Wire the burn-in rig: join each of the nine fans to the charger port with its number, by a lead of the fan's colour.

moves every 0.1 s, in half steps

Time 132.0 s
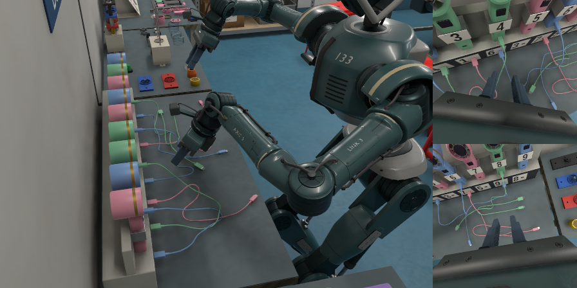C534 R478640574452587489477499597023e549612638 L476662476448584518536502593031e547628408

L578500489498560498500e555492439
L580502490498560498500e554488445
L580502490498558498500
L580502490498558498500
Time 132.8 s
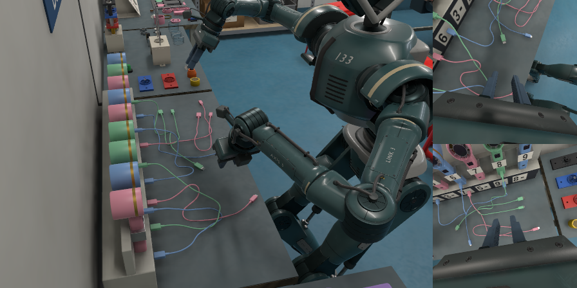C534 R478640575452587489477499597023e549612638 L510662471481585549593501535031e568626389

L575510486498560498500
L566526489498560498500
L556542490498558498500
L537562492498554500500
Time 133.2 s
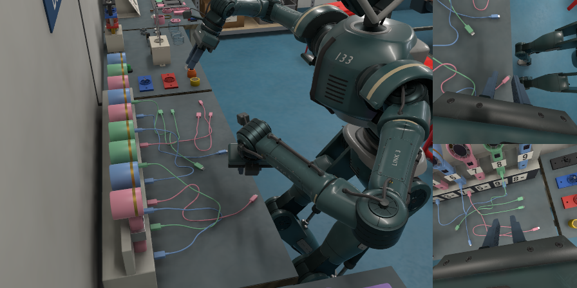C534 R478640575452587489477499597023e549612638 L523669469503586551600500494031e573627387

L522572495498550500500e489522512
L513562497498538500500
L509546498500528500500
L504524499
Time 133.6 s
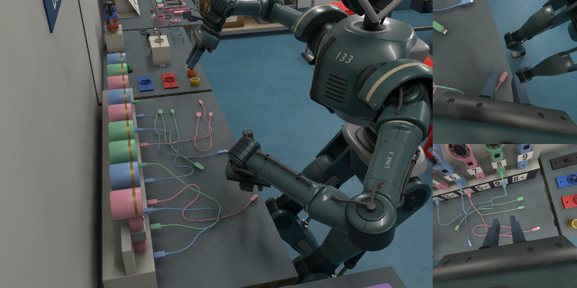C534 R478640575452587489477499597023e549611638 L526680468517586549595499469031e571632389

L500508500500504500500
hold
hold
L500512500
L500526500
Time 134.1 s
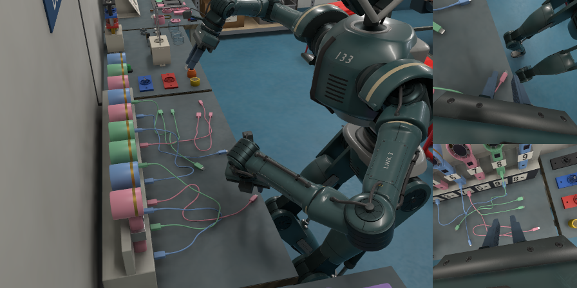C534 R478640575452587489477499597023e549611638 L525681468517586548595499469031e571632390

L500534502
L500534502
L500534500
L500530500500498502500
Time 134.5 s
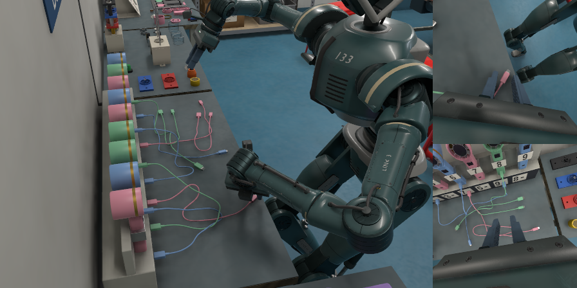C534 R478640575452587489477499597023e549611638 L525688468517586548595499469031e571635391

L500518500
hold
hold
L500500500500500500470
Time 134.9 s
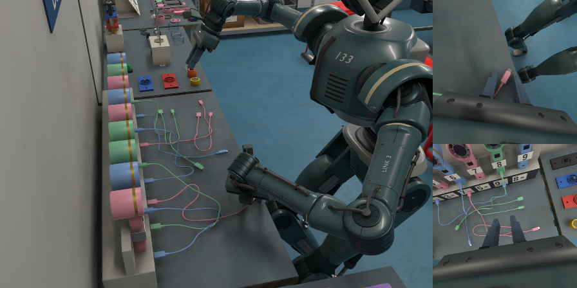C534 R478640575452587489477499597023e549611638 L525691468516586548595500470030e572636391

hold
hold
hold
hold
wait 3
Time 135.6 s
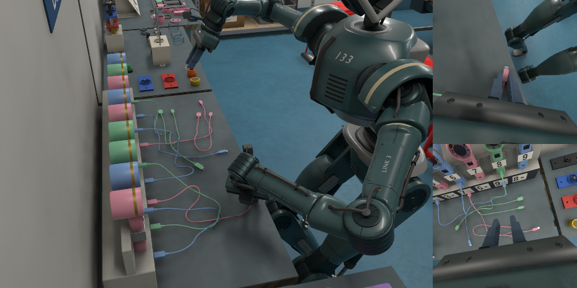C534 R478640575452587489477499597023e549611638 L525691468516586548595500470012e572636391

L500482500500490500500
L498458498500476500500
L494432492500460500500
L491418488500450500500
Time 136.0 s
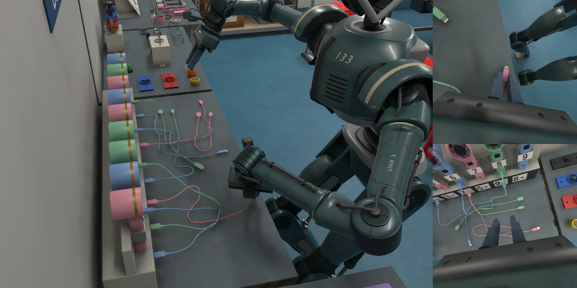C534 R478640575452587489477499597023e549611638 L525683468508586550599500485012e575633388

L480424479500442500500
L468440468500438500500e532462477
L457466455500438498500
L447484445500438500500
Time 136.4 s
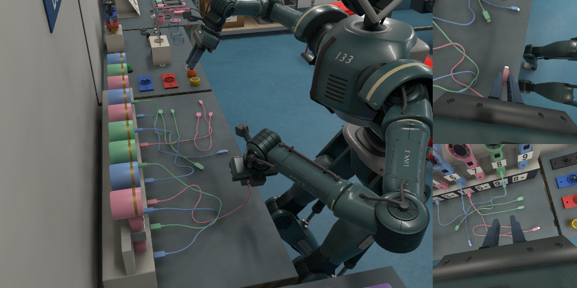C534 R478640575452587489477499597023e549611638 L519670462486586548596500528012e581626383

L442496438500436500500
L439500435500436500500
L439502433500438500500
L439500433500438500500
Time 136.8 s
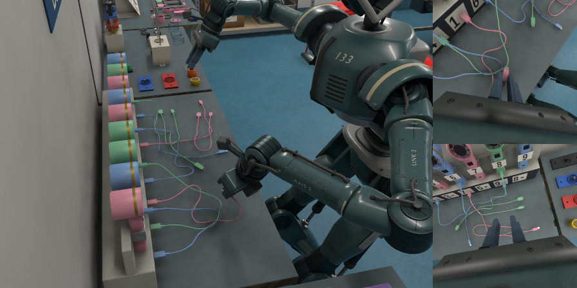C534 R478640575452587489477499597023e549611638 L507670448466586537574500567012e585624382

L441500433500436500500
L441500433500436502500
L444500432500438502500
L444500432500438500500
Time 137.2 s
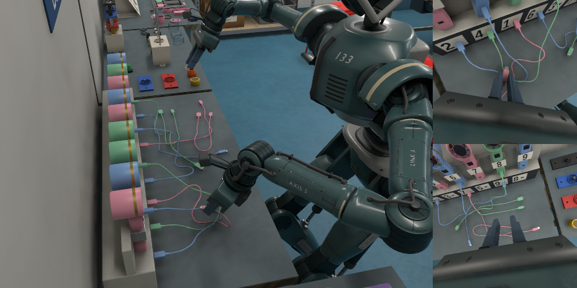C534 R478640575452587489477499597023e549611638 L495670434452586518537501593012e583625382

L444500432500436500500e469498509
L446500432498436500500e464502512
L454500440498440500500e464504514
L462500452500448500500
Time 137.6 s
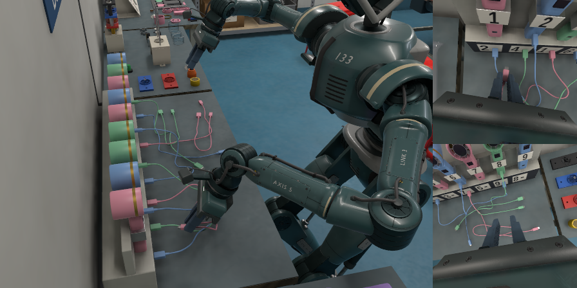C534 R478640575452587489477499597023e549612638 L484670420449586496493501600012e576626385

L467500464500466500500
L469500472500484500500
L481500485
hold
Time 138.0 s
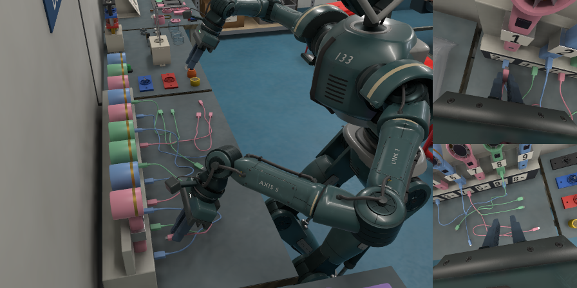C534 R478640574452587489477499597023e549612638 L478670414451586487477501597012e572626387

hold
hold
L484498496
L469496493500500502500
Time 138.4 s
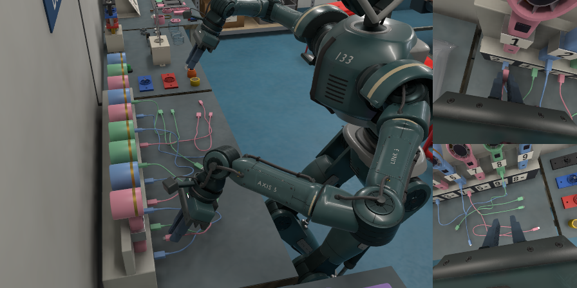C534 R478640574452587489477499597023e549612638 L476670414451586488478501597012e571626388

L461492493
L463494493
L471496493
L479498495
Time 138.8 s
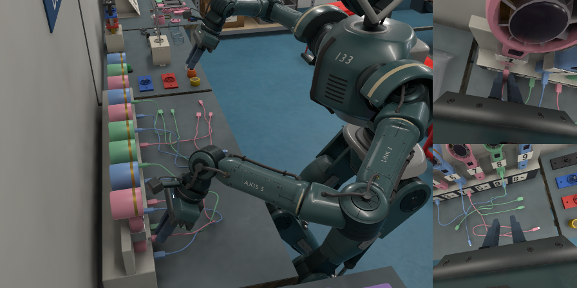C534 R478640575452587489477499597023e549612638 L469669413450586487478501597012e566626390

L482498496
L482500496
L479500495
L473500494
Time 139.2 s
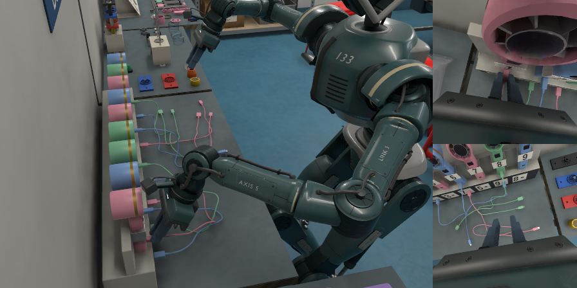C534 R478640575451587489477499597023e549612638 L466668412451587488478502597012e563626392

L477500495
L481500496
L492500498
L502500500
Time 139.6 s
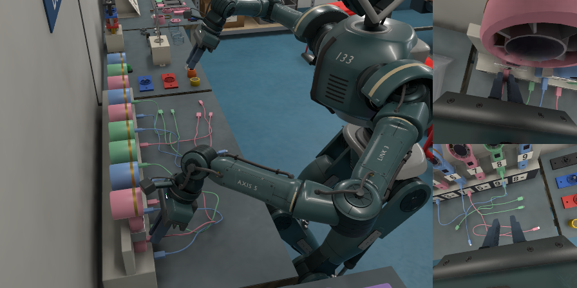C534 R478640575452587489477499597023e549612638 L466668412451586487478502597012e563626392

L504500501
hold
hold
L502500502500500500512
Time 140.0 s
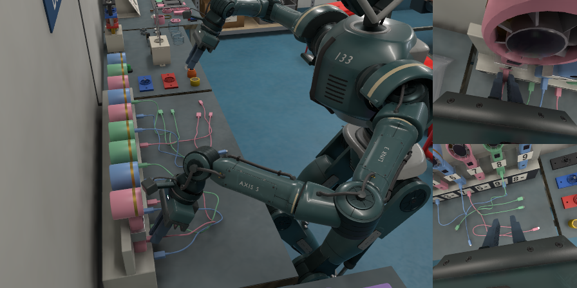C534 R478640575452587489477499597023e549612638 L466669412450586487478502597012e564627392

hold
hold
hold
R498502500500502500509 L502498498
R493510503500510500500 L512486501
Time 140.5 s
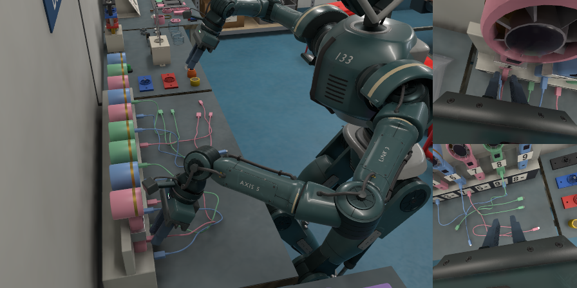C534 R478640575451587489477499597024e549612638 L467668412450586487478502597024e564627392

R484522507500520500500 L524472503
R475536511500532500500 L543460500
R466546515500542500500 L563454492
R461552516500550500500 L579452485e566472462
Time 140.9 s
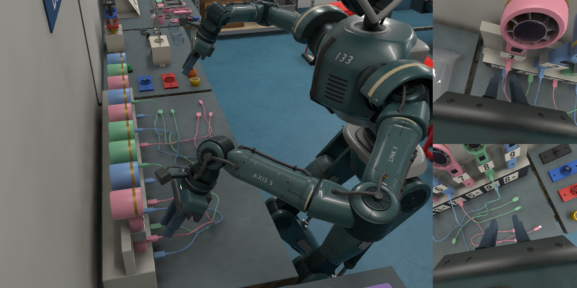C534 R473647577450587500498499600032e544615636 L475661412450585487478502597024e571624387

R459556517500554500500 L586452483e572468463
R459560517500554500500e454530467 L588454481
R461560518500556500500 L589454479
R461558518502556500500 L591454480500502498500
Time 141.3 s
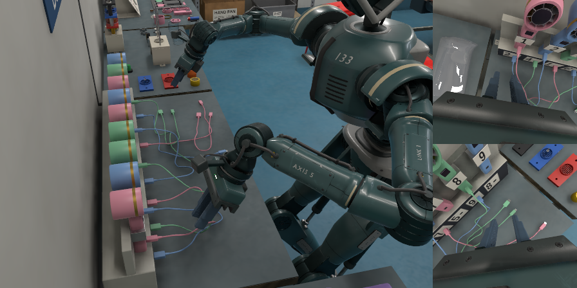C534 R465659580454587520537498593032e534622629 L493651408449585487477501597024e586618380

R463560518500556500500 L589456479
R463558516500556500500 L584458482
R463556516500554500500 L575462484
R460556515502550500500 L558470487
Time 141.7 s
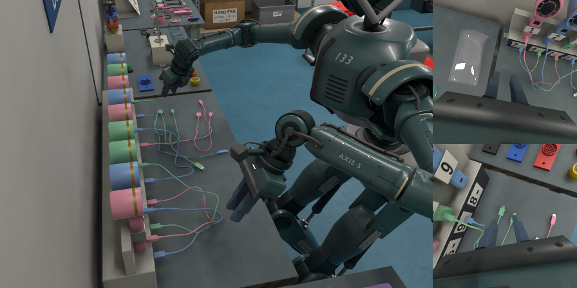C534 R457671584466586537570497571032e526630619 L511642404450586488478501598024e604612378

R457556517502542502500 L542478489
R462546514500534502500 L522490495
R473532512500524500500 L507496497
R485516505500512500500
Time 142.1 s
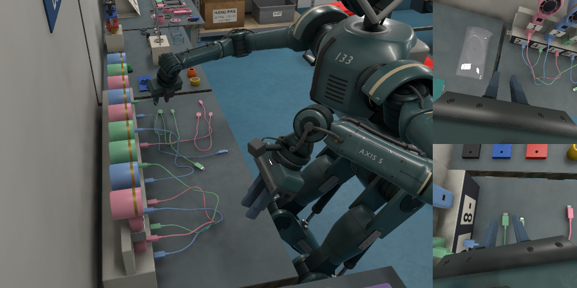C534 R449680587476586546586497551032e520634610 L516639403450586488478501598024e610610378

hold
R500500500
hold
R500502500
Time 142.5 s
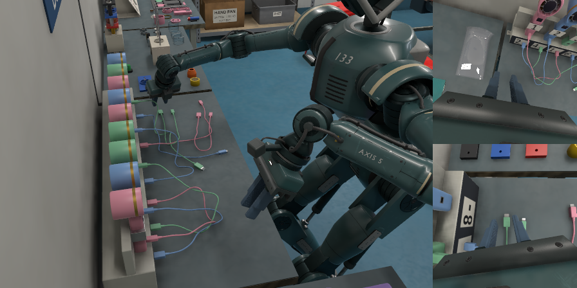C534 R449681587477586546587497549032e520635609 L516639403450586488478501598024e609610378

R500512500
R500524500500502500500
R500534500
R500534498500502500500e499506494
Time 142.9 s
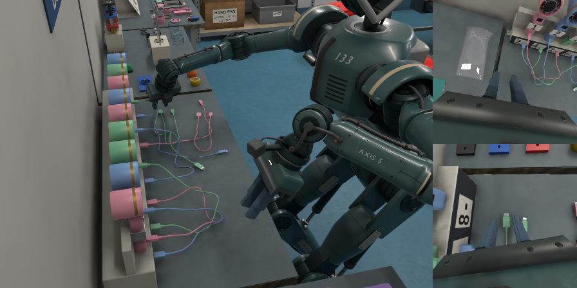C534 R449685587477586546587497548032e520636608 L516639403450586488478501598024e609610378

R500532500500502500500
R500528498500502500500
R500520500
R500508500
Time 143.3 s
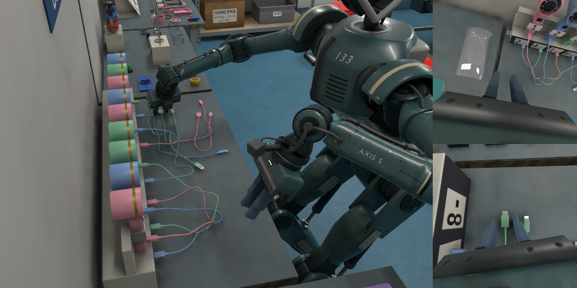C534 R449691587478586547588497547032e520638607 L516639403450586488478501598024e609610378

hold
R500502500500500498468
hold
hold
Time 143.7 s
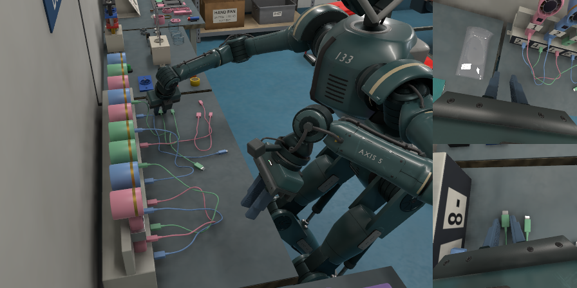C534 R449691586478586547588497548017e520638607 L516639403450586488478501598024e609610378

hold
hold
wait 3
R502482500500496500500
R505458497500490500500
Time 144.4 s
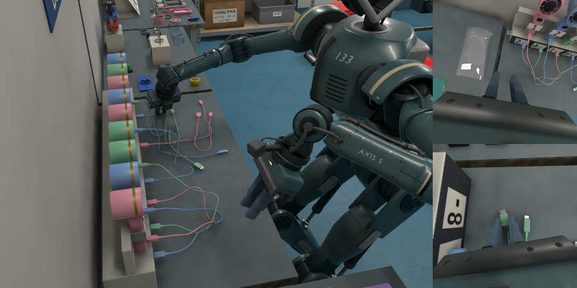C534 R449690586478586547587497548016e520637608 L516639403450586488478501598024e609610378

R509428486500480500500
R520420474500472500500
R540440450500466500500
R558470427500462500500e510490519
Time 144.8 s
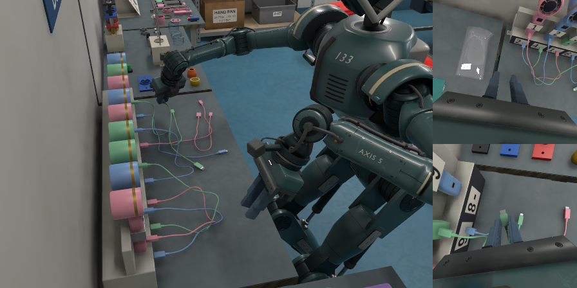C534 R453676581469586541577497564016e522633613 L516639403450586488478501598024e609610378

R554492406500458500500
R541498394498458500500
R530504386498458498500
R526502385500458498500
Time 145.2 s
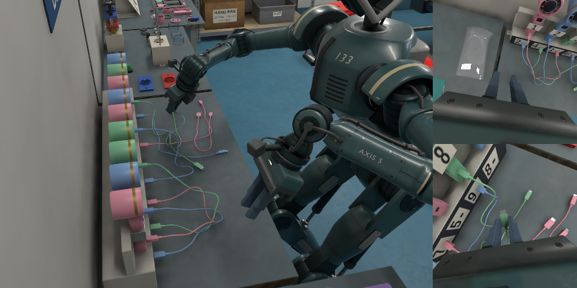C534 R463675560459586530554497584016e520635610 L516639403450586488478501598024e609610378

R524500385500458500500e472510451
R525500383500458500500e473508449
R525500383498458500500e474508445
R522502384498460500500e475510441
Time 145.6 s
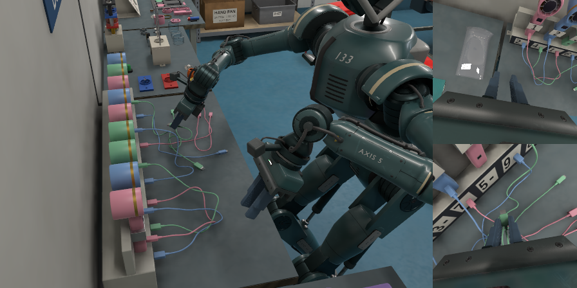C534 R468675536452586516527497596016e514637599 L516639403450586488478501598024e609610378

R508502385500458500500e475506437
R487500386500456502500e476500435
R466502398500458502500
R450506415498460500500
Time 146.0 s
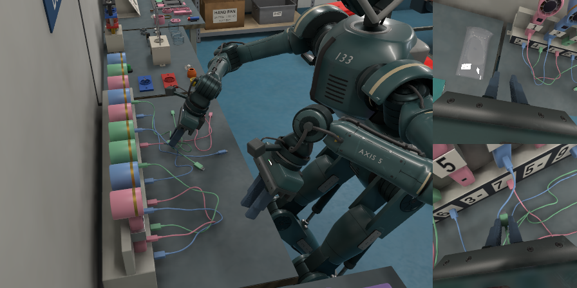C534 R466676513449586501497497600016e509637585 L516639403450586488478501598024e609610378

R448518439498468500500
R456528461498478500500
R468536478500486502500
R476536488500490502500
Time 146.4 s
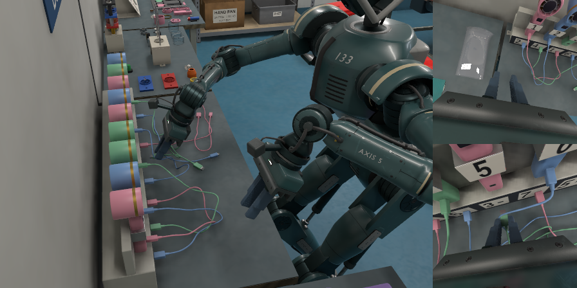C534 R457681503450586492480497598016e508638579 L516639403450586488478501598024e609610378

R487526495500494500500
R496512499
hold
hold
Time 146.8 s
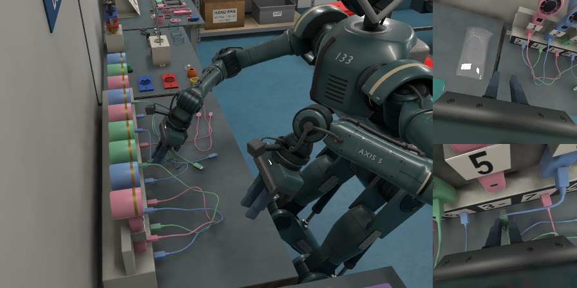C534 R455684503450586491477497597016e509639578 L516639403450586488478501598024e609610378

hold
hold
hold
hold
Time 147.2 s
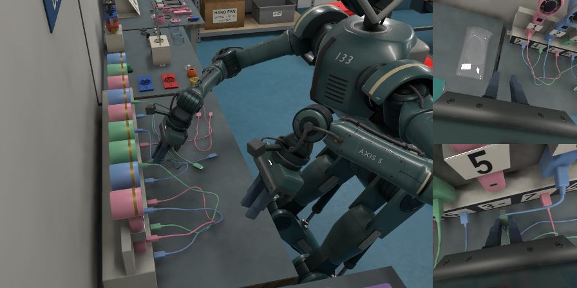C534 R455684503451586491477497597016e509639578 L516639403450586488478501598024e609610378

R510498502502500492500
R521496505504500482500
R532492505507500471500
R535490508509500461500
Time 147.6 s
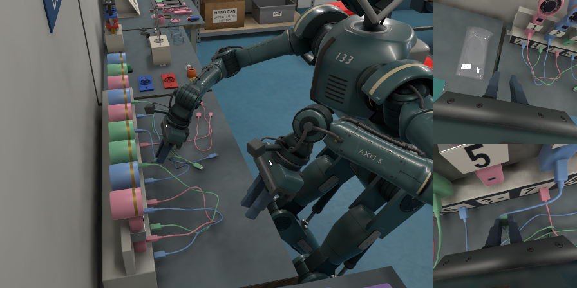C534 R459683504461592493477498597016e508637577 L516639403450586488478501598024e609610378

R533488508509500459500
R527488506509500461500
R519492504508500467500
R512492503505500477500e492482480
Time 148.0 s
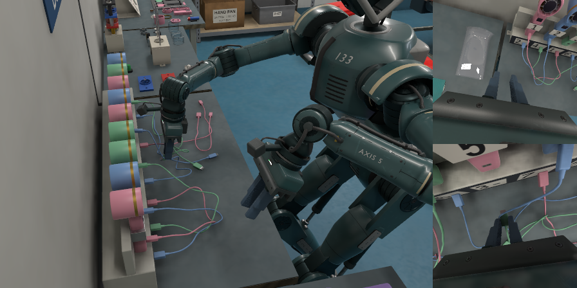C534 R465680505487599499476498597016e506634572 L516639403450586488478501598024e609610378

R508496502503500488500
R502498500
R494502499498500510500
R488502497495500521500
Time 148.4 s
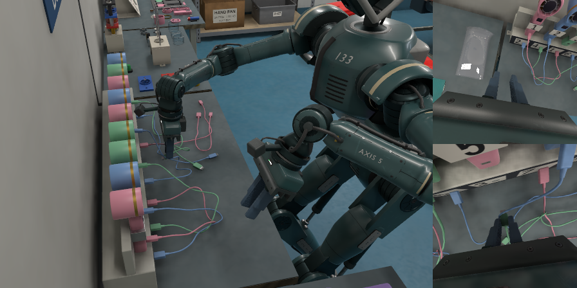C534 R465680505490600500476498597016e506633571 L516639403450586488478501598024e609610378

R482502498492500535500
R477502495490500545500
R473506494490500545500
R473508492489500539500
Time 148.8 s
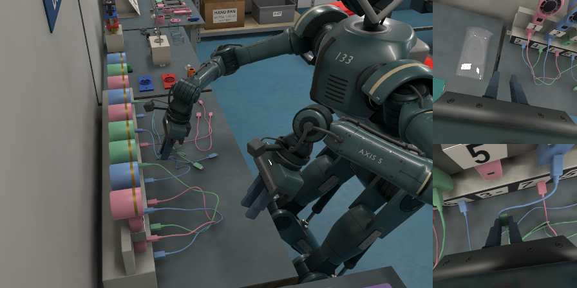C534 R461681504463593494477497597016e508636578 L516639403450586488478501598024e609610378

R471514493492500527500
R469518493496500516500
R479514495
hold
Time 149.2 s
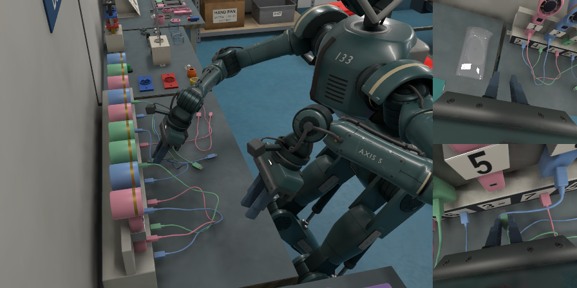C534 R455684503451586491477498597016e509638578 L516639403450586488478501598024e609610378

hold
R500500500
hold
hold
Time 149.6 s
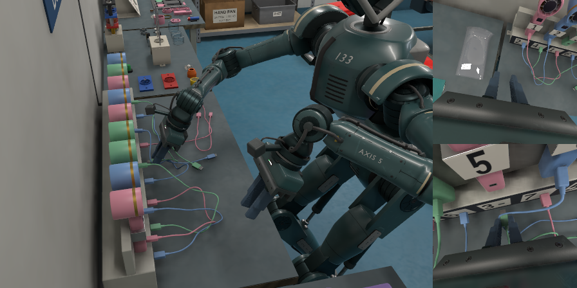C534 R455684503451586491477498597016e509639578 L516639403450586488478501598024e609610378

hold
hold
R490500498
R482500496
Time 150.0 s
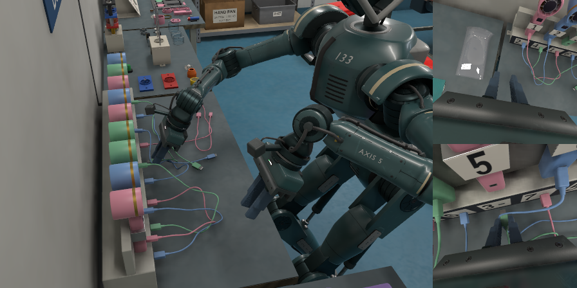C534 R454684503451587491477498597016e508638578 L516639403450586488478501598024e609610378

R482500496
R484500496
R484500496500500502500
R481500496
